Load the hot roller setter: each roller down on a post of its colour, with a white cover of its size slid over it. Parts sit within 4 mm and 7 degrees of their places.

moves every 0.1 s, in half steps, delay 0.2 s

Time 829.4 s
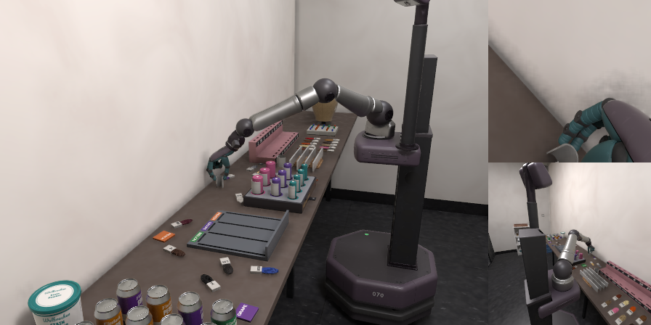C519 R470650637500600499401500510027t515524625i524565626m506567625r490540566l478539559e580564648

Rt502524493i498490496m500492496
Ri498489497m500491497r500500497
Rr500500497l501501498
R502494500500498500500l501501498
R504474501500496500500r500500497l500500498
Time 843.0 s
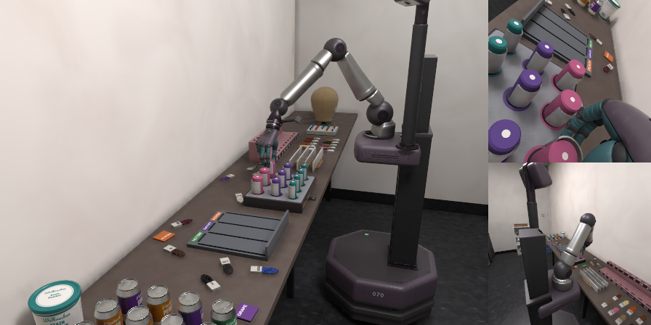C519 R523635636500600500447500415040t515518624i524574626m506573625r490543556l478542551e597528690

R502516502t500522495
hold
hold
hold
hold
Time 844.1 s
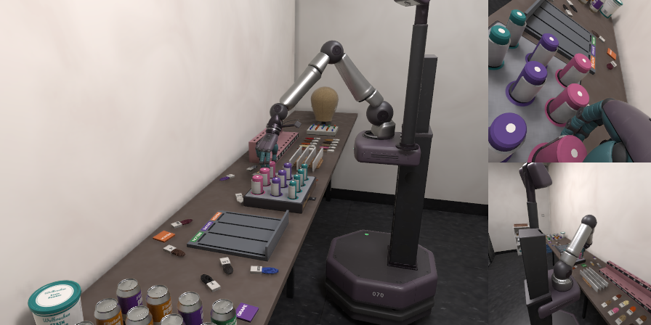C519 R523640636500600500447500415044t515515624i524575626m506573624r490543556l478542551e595530691

R508432500500504500500t500498500i500504500r500499505l500499503
R516412499500510500500t500497500i500505500m500506501r500499503l501498503
R542404497500518500500t500494500i500507500m500508500r500501505l501498503
R569406494500526500500l501499503
R592416491500532500500r500501503
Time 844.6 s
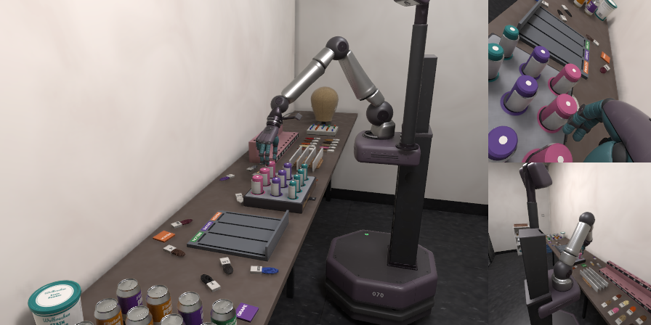C519 R524629636500600500445500417060t515509624i524584626m506584625r490541561l478539555e600526690

R603424489500534500500r500500502l500500501
R600434491502532500500l500500501
R590444493500528500500l500500501
R571456495500522500500r500499501
R552468497500516500500
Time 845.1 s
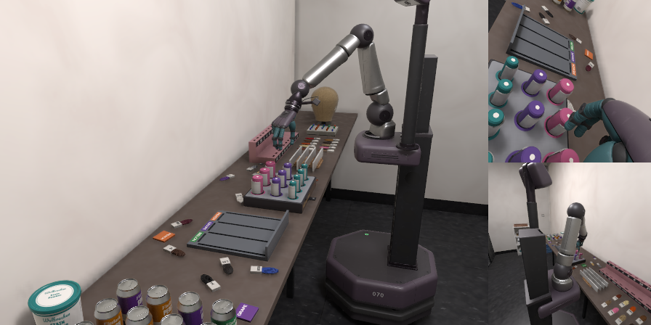C519 R541614634500600500429500430070t515504624i524589626m506589625r490541565l478538558e623514685

R533480499
hold
hold
hold
hold
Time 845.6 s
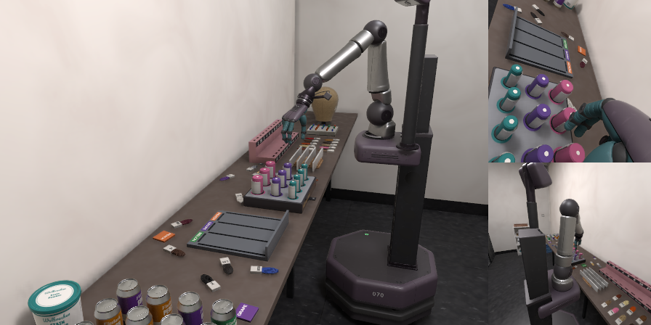C519 R549609633500600500423500436070t515504624i524589626m506589625r490540566l478539559e637511685

hold
hold
hold
hold
hold
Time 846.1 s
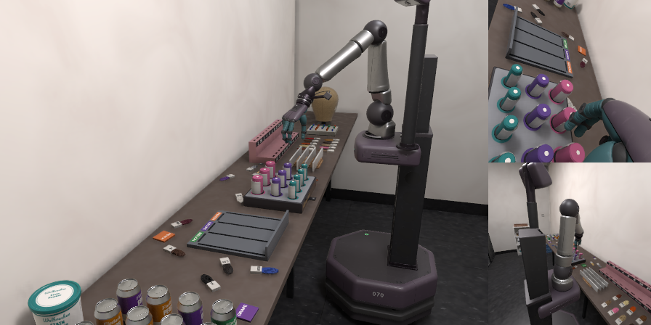C519 R549609633500600500423500436070t515504624i524589626m506589625r490540566l478539559e637511685

hold
hold
hold
hold
hold
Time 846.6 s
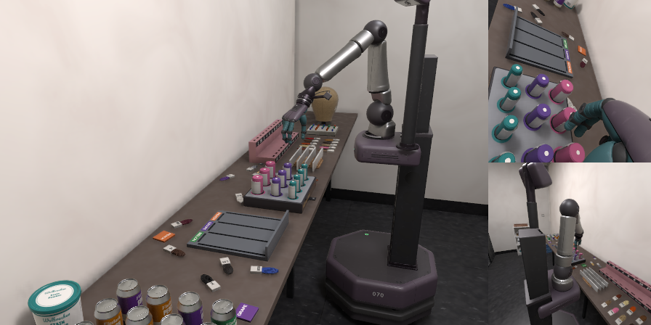C519 R549609633500600500423500436070t515504624i524589626m506589625r490540566l478539559e637511685

done
